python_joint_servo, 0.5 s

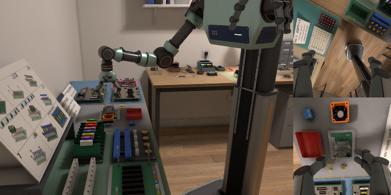R joints 27 19 76 17 -103 18, 549 -375 106, 0 1 -100, 92 -39 0, 60, tips 0 -39 145, 12 38 147, -12 38 147. L joints -2 146 113 -36 69 -77, 410 361 496, 0 0 -100, 0 -100 0, 126, tips 0 75 145, 12 -74 147, -12 -74 147. Torso joints 806. Base. Camera 948 782 526, -45 -83 -33, -88 48 0
right.servo_j([0.472, 0.328, 1.319, 0.305, -1.799, 0.318])
right.gripper.move(0.060)
right.move_thumb(0.000, -0.039, 0.145)
right.move_index(0.012, 0.038, 0.147)
right.move_middle(-0.012, 0.038, 0.147)
left.servo_j([-0.030, 2.555, 1.971, -0.631, 1.210, -1.339])
left.gripper.move(0.126)
left.move_thumb(0.000, 0.075, 0.145)
left.move_index(0.012, -0.074, 0.147)
left.move_middle(-0.012, -0.074, 0.147)
torso.move(0.806)
base.move(0.000, 0.000, 0.000)

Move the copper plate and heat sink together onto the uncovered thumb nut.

right.servo_j([0.459, 0.289, 1.129, 0.263, -1.601, 0.276])
right.move_thumb(0.000, -0.039, 0.146)
right.move_middle(-0.012, 0.037, 0.147)
left.servo_j([-0.029, 2.554, 1.972, -0.632, 1.211, -1.338])
